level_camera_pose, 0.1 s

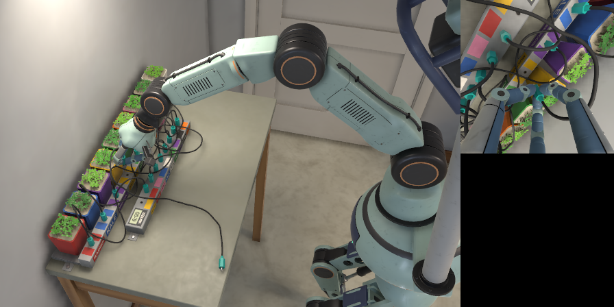R -286 957 843, -48 88 1, -87 -48 6, 7, tips 0 -11 144, 10 7 145, -9 6 145. Base. Camera 1909, 0 74 67, 100 0 0
R429739461452588501413452506007t500500500i500500500m500500500 B500500500

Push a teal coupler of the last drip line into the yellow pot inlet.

R429741461453588504412453509040t500528480i461480461m540480458
